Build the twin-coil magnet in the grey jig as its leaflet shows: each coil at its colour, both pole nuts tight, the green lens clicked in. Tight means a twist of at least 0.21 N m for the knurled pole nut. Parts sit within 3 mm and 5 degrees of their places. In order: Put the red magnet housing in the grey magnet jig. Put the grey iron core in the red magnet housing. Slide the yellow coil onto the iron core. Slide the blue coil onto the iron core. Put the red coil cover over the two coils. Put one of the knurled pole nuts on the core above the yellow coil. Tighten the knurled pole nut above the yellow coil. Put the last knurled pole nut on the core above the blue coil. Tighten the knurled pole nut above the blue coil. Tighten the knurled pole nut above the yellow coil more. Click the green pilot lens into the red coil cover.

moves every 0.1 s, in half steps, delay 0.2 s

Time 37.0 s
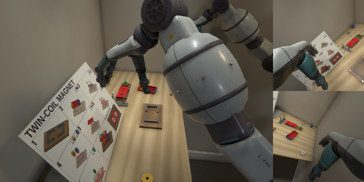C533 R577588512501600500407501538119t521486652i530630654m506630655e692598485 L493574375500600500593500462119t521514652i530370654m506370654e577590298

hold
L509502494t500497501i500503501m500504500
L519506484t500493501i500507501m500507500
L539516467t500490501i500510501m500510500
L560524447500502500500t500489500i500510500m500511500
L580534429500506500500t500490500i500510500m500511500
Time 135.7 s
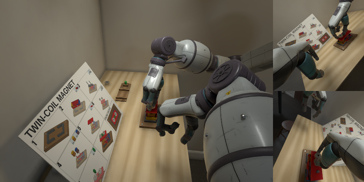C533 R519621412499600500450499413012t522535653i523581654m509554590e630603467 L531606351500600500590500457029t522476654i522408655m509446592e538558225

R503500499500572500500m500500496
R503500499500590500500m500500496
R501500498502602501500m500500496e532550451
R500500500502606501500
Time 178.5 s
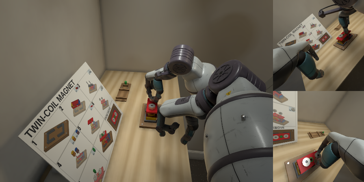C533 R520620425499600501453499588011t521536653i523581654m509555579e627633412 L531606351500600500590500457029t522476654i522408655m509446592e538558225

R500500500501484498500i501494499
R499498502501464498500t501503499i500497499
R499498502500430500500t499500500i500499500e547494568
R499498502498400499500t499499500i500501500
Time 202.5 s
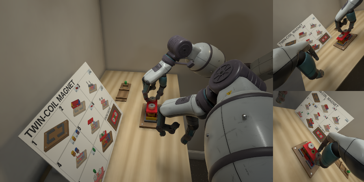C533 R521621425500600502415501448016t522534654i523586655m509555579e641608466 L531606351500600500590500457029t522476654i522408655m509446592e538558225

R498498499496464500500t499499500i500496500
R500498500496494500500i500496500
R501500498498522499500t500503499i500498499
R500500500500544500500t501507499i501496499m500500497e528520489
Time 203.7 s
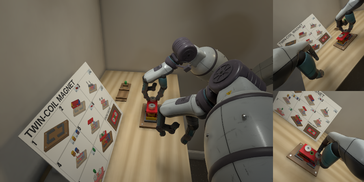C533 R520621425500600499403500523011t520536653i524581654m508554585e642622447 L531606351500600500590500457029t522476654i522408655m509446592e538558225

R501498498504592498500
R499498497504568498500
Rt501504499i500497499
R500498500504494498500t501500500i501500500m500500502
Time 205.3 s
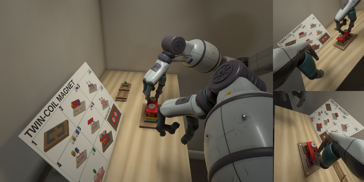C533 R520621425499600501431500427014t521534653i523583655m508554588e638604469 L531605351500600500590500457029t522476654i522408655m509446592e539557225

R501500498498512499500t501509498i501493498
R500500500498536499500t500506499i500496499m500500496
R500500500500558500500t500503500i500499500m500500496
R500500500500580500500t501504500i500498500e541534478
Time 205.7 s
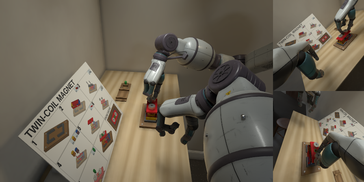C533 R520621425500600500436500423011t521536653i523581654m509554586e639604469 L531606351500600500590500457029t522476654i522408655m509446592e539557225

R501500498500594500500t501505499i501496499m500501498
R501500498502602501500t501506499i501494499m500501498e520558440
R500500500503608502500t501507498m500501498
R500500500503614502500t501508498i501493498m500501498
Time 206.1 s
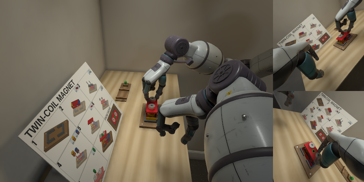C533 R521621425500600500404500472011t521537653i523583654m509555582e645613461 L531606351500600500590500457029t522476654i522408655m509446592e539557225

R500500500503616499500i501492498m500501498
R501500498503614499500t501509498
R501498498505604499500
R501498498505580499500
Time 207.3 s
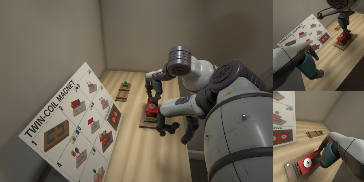C533 R520621425499600502452498588012t521537653i524582654m509556579e628628429 L531606351500600500590500457029t522476654i522408655m509446592e539557225

R501498503500398500500
R501498503497382501500t499499500i500501500
R502500501496380500500t499499500
R500498500495382501500i500501500
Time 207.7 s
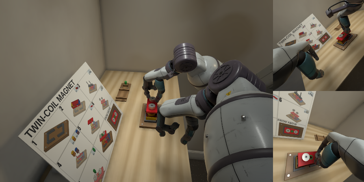C533 R520621425500600503412499548014t521535653i524584655m509556579e640622447 L531606351500600500590500457029t522476654i522408655m509446592e538558225

R498500499495384501500
R499498502495386501500
R499500502495390501500t501500500i499501500m500498513e472444551
R499498502495408501500i499497500m500498514
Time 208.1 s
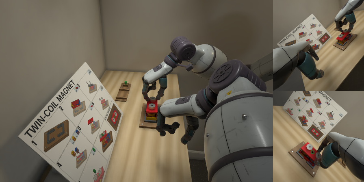C533 R521621425500600503406501466015t520534653i524585655m509556579e644608466 L531606351500600500590500457029t522476654i522408655m509446592e538558225

R497498501494432499500t501504499i499498500m500499511
Rt501507498i501495499m500501500
R498498499497498501500t501510498i501493498m500500496
R501500498497526501500
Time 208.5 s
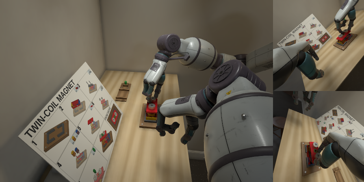C533 R520621425499600501440500420013t522535653i523583655m509554592e637602470 L531606351500600500590500457029t522476654i522408655m509446592e539557225

R503498499498546499500m500500496
R501498498500560500500t501509498m500500496
R501498498502570501500t502509498m500500496e535532477
R501500498501576503500t503509498m500500496
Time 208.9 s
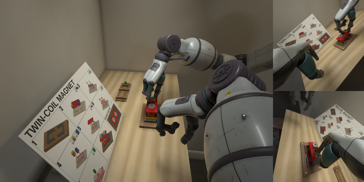C533 R521621425500600500424500435011t520537653i523582654m509554587e642604469 L531606351500600500590500457029t522476654i522408655m509446592e539557225

R501500498501578503500
R501500498502572501500t504509498m500500496
R500498500502564501500
R498498499502548501500
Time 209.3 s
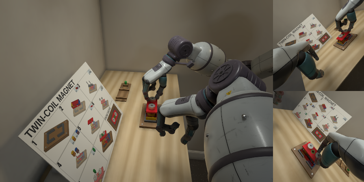C533 R521621425499600500401499483010t519537653i523582654m509554582e646613461 L531606351500600500590500457029t522476654i522408655m509446592e539557225

R498500499502532501500t506509498m500502498
R499500497503518499500
hold
hold
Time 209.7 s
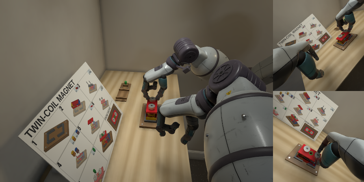C533 R520621425499600500401499514011t519537653i523582654m509555579e645617456 L531606351500600500590500457029t522476654i522408655m509446592e539557225

R500500500500500500500t503507498i500495499
Rt503508498i500494499
Rt502506499i500496500
Rt501503500i500498500
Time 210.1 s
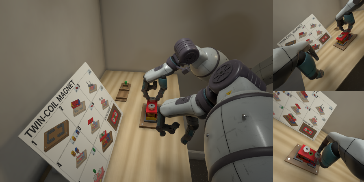C533 R521621425499600501401499516011t521537653i523582654m509556578e644617455 L531606351500600500590500457029t522476654i522408655m509446592e539557225

Rt500499500i500500499
hold
Ri500501500
Rt500499500i500501500
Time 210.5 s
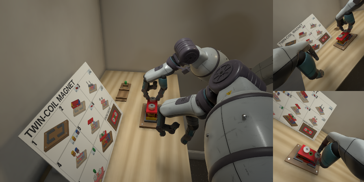C533 R521621425499600501401499516014t521535653i523583654m509556578e644617455 L531606351500600500590500457029t522476654i522408655m509446592e539557225

Ri500501500
R498502499500496500500
R498502499500492500500i500499500
R500498500500484500500
R500494500500478500500i500498500
R499488502500474500500
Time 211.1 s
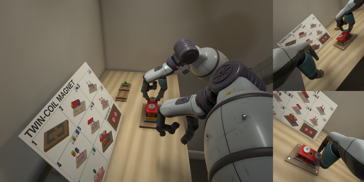C533 R520621425499600501401499512015t521534653i523583654m509556578e645616457 L531606351500600500590500457029t522476654i522408655m509446592e539557225

R500484500500472500500
R499484502499476502500m500500501
R500490500497482501500t501497500i500502501m500499506
R500494500t500497500m500500507
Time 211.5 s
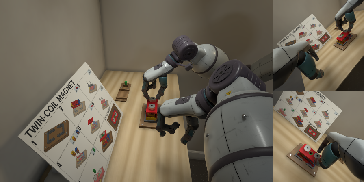C533 R520618425499600502400499493014t521534653i523582654m509556578e645612462 L531606351500600500590500457029t522476654i522408655m509446592e539557225

Rt500497500m500500507
Ri500501500m500501505
Rm500498506
hold
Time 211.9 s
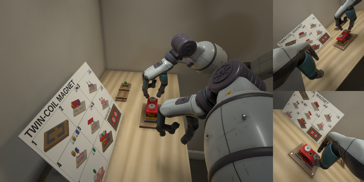C533 R520617425499600500401499487018t521531653i523584655m509556586e644611463 L531606351500600500590500457029t522476654i522408655m509446592e539557225

Rt500497501i500504501m500499505
Rt500486503i500516503m499502520
Rt500471502i503527502m498523548
Rt500464499i508534499m498554557
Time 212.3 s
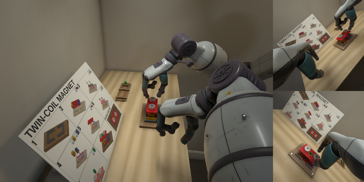C533 R520617425499600500401499487021t521529654i523587655m509554593e644611463 L531606351500600500590500457029t522476654i522408655m509446592e539557225

Rt501470496i507525497m501567540
Rt501482496i508517496m502553515
Rt500492498m502528501
hold
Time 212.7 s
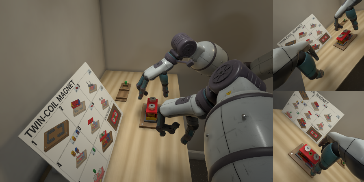C533 R520617425499600500401499487106t522491653i530623656m507612655e644611463 L531606351500600500590500457029t522476654i522408655m509446592e539557225

Ri501506498
Rt500501500i500503499m500499500
R503500499t500504501i500499499m500495500
R504502498501498498500t500507501i500495499m500492500
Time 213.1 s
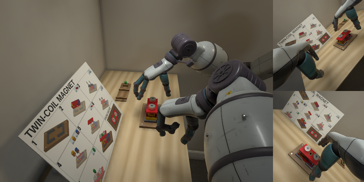C533 R520617425499600500401499487119t521486652i534625655m509630654e644611463 L531606351500600500590500457029t522476654i522408655m509446592e539557225

Rt500509501i500494499m500490500
R500502500t500510500i500495498m500489500
R500504500t500511500i500494499m500489500
R500506500t500511500i500492500m500489500
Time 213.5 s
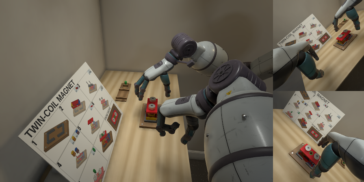C533 R521618425499600501401500486103t522495653i533618655m509620654e645611463 L531606351500600500590500457029t522476654i522408655m509446592e539557225

R500506500t500511500i501490500m500489500
R500506500t500511500i500489500m500489500
R500506500t500511500i500489500m500489500
R500508500t500511500i500489500m500489500
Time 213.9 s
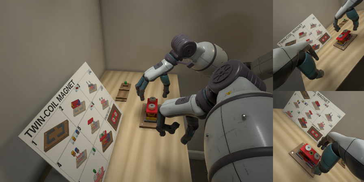C533 R521619425499600501401500486077t522509653i534607655m509606654e645611463 L531606351500600500590500457029t522476654i522408655m509446592e539557225

R500508500t500510500i500489500m500489500
R500506500t500509500i500489500m500489500
R500506500t500509500i500495500m501495500
R500506500t500507500i500495500m501496500
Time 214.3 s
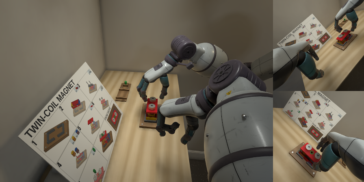C533 R521620425500600501401500486050t521521653i533593655m509592654e646612463 L531606351500600500590500457029t522476654i522408655m509446592e539557225

Rt500502500i500497500
R500502500t500498500i500499500m500499500
R500502500t500505499i500497499m499496499
R500502500t500501500i500498500m500499500
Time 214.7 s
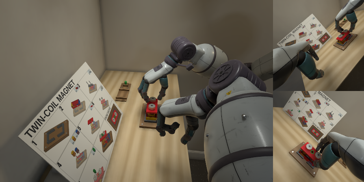C533 R521621425500600501401500486038t521528653i533587655m509586654e646612462 L531606351500600500590500457029t522476654i522408655m509446592e539557225

R500502500t500504500i500496500m500498500
Rt500501500i500501500
Rt501510498i500496499m500495499
Rt500501500i500499500m500499500
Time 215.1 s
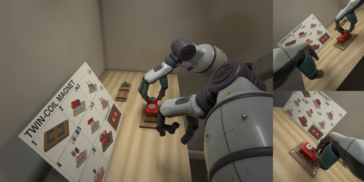C533 R521622425499600501401500486033t522531653i533584654m509584654e646612462 L531606351500600500590500457029t522476654i522408655m509446592e539557225

Rt500502500i500499500m500499500
Rt500508499i500496500m500496499
Rt502522494i499490498m499489497
Rt503529490i498486496m499486495
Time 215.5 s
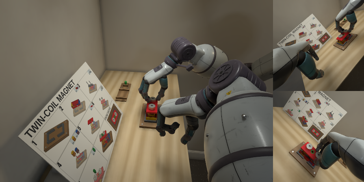C533 R521622425499600501401500486028t522534652i533583654m509582654e646612462 L531606351500600500590500457029t522476654i522408655m509446592e539557225

Rm499487495
Rt503527491i498486496m499485495
hold
Ri498486496
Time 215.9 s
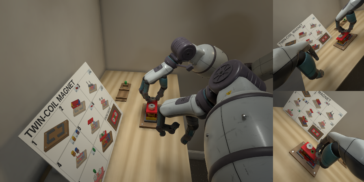C533 R521622425499600501401500486019t522539652i534580654m508578654e646612462 L531606351500600500590500457029t522476654i522408655m509446592e539557225

R500500500500506500500t503527490m500487494
R500500500500516500500
R499498497500530500500
R499498497500544500500
R499500497500554500500
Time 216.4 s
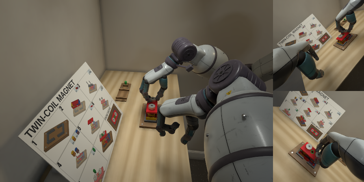C533 R521622425499600500400499497019t521539652i534580654m508578654e646614460 L531606351500600500590500457029t522476654i522408655m509446592e539557225

R499500497502562501500
R498500499502562501500
R498500499501558498500
R498500499501546498500t509527490m500485494
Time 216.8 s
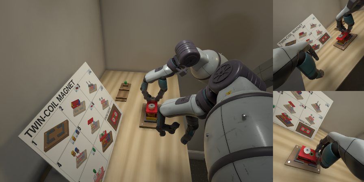C533 R521622424499600500408499538018t517540652i534578654m508579654e642621449 L531606351500600500590500457029t522476654i522408655m509446592e539557225

R498500499503532499500
R500500500503518499500
Rt512527490
R500500500501504498500
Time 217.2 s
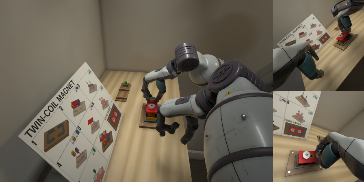C533 R520622424499600501419499559018t516540652i534578654m509580654e637624442 L531606351500600500590500457029t522476654i522408655m509446592e539557225

hold
hold
R500500500500494500500t511525492i498490497m499486494
R500500500500486500500t505511497i499495499m499493498
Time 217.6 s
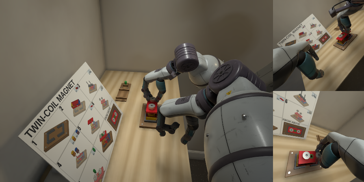C533 R520622424499600502420499560019t517539652i534578654m509580654e637624442 L531606351500600500590500457029t522476654i522408655m509446592e539557225

R502500501500476500500t499500500i500501500m500500501
R502500501500466500500t499500500m500501500
R501500503500462500500t499500500
R501500503497462501500t499500499i500500499m500501499
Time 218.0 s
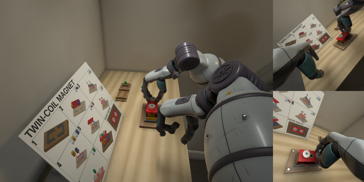C533 R521621424499600502411499545022t518537652i534579654m509581655e640622447 L531606351500600500590500457029t522476654i522408655m509446592e539557225

R501500503497470501500t499499499i500501500m500502500
R502500501497480501500t499498499i500503500m500504500
R500500500500490500500m500502500
R500500500500496500500t500499500
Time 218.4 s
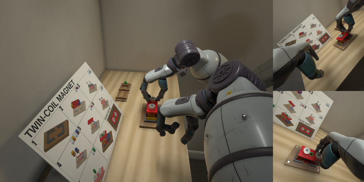C533 R521622425499600501403499525026t517535652i534581654m509583654e644619453 L531606351500600500590500457029t522476654i522408655m509446592e539557225

Rt502498501
Rt503498501
Rt504499501m500499500
Rt503504501i500497501m500495500
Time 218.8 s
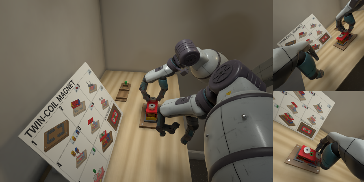C533 R521621425499600501403499523030t519533652i534583654m509584654e644619453 L531606351500600500590500457029t522476654i522408655m509446592e539557225

Rt502507501i500493501m500492500
Rt501509500i500491500m500495500
Rt500501500i499499500m500499500
Rt501512497i498495498m500495498
